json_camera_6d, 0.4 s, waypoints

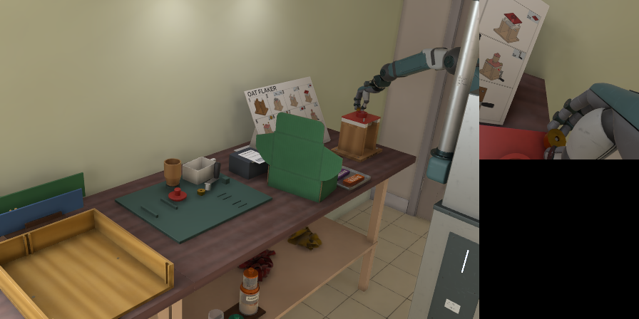R 541 -231 2158, -19 89 43, -24 -46 86, 19, tips 10 30 124, 23 62 125, 5 65 125. Base. Camera 1613, 5 -92 -40
{"arm": {"position": [0.541, -0.231, 2.158], "rotation": [-0.953, -0.058, -0.296, -0.237, -0.460, 0.855], "gripper": 0.019, "thumb": [0.010, 0.030, 0.124], "index": [0.023, 0.062, 0.125], "middle": [0.005, 0.065, 0.125]}, "base": [0.000, 0.000, 0.000]}

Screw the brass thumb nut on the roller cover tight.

{"arm": {"position": [0.544, -0.233, 2.159], "rotation": [-0.941, -0.279, -0.189, -0.045, -0.451, 0.891], "gripper": 0.004, "thumb": [0.024, 0.066, 0.107], "index": [0.020, 0.041, 0.116], "middle": [0.005, 0.052, 0.120]}, "base": [0.000, 0.000, 0.000]}
